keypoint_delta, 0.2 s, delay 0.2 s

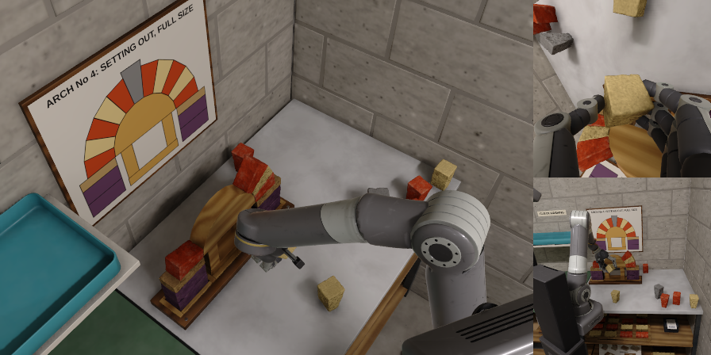R 24 1141 738, 17 86 48, -70 45 -55, 50, tips 0 -38 176, 30 35 178, 0 35 178, -30 35 178. Base. Camera 1376, 0 77 64, 100 1 0

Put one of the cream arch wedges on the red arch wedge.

R458476487481523473482491508t500522494i500488498m500489498r500488498 B500500500
